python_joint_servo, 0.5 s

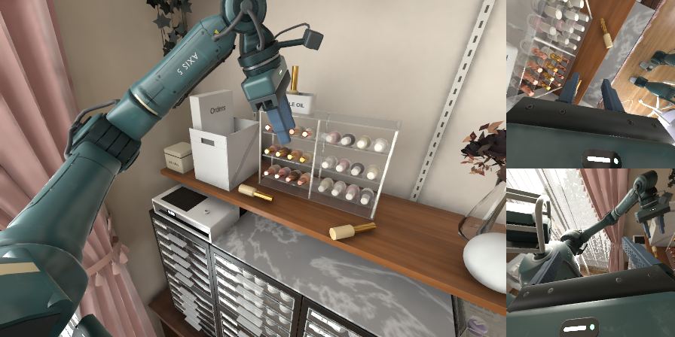R joints 82 29 -22 95 -42 85 -20, 333 -83 399, -37 91 -18, 93 38 -1, 110. L joints 98 48 -56 91 -86 106 -29, 500 234 234, 32 -25 -91, -93 -27 -25, 42. Torso joints 448. Camera 106 50 371, 74 49 -46, 55 -83 0
right.servo_j([1.426, 0.511, -0.381, 1.666, -0.733, 1.480, -0.350])
right.gripper.move(0.110)
left.servo_j([1.718, 0.829, -0.985, 1.597, -1.497, 1.845, -0.514])
left.gripper.move(0.042)
torso.move(0.448)

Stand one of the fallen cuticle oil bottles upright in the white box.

left.servo_j([1.805, 0.748, -1.362, 1.470, -1.645, 1.826, -0.754])
left.gripper.move(0.035)
